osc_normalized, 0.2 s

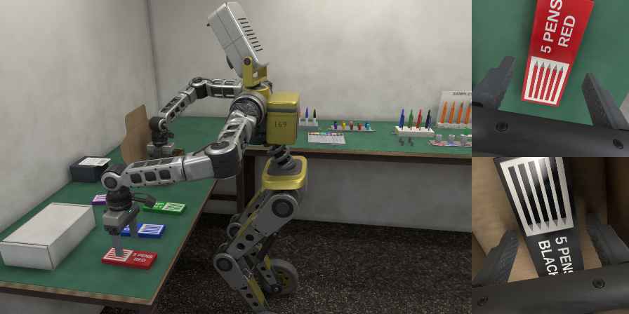R 455 4 784, 0 0 -100, -100 -5 0, 74. L 316 579 821, 0 0 -100, 1 100 0, 74. Base. Camera -189 1341 1432, 21 -90 -38, -98 -22 -3

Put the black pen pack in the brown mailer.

[-0.003, -0.008, 0.313, 0.000, 0.000, 0.000, -0.35, -0.001, 0.007, -0.156, 0.000, 0.000, 0.000, -0.35, 0.000, 0.000, 0.000]
